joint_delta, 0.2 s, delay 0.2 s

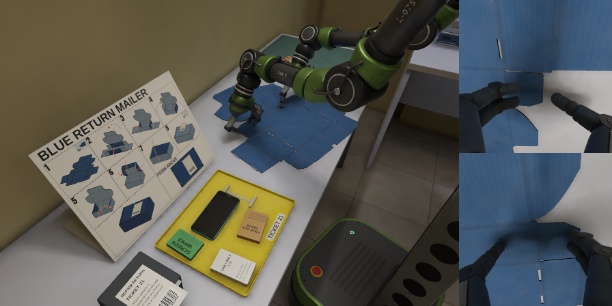R joints -6 18 59 41 -77 86, 555 -101 19, 0 -1 -100, 2 -100 1, 100, tips 0 -59 146, 12 59 147, -12 58 147. L joints -8 13 69 -28 -83 -83, 536 180 23, 0 -21 -98, 9 97 -20, 44, tips 0 31 129, 12 -30 131, -12 -30 131. Torso joints 707. Base. Camera -49 808 667, 54 -52 -66, -68 -73 1

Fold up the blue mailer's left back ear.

R501505472503515486485t500509501i500494501m500494501 L491517446498528525501t500500500i500499499m500499499 T499 B500500500
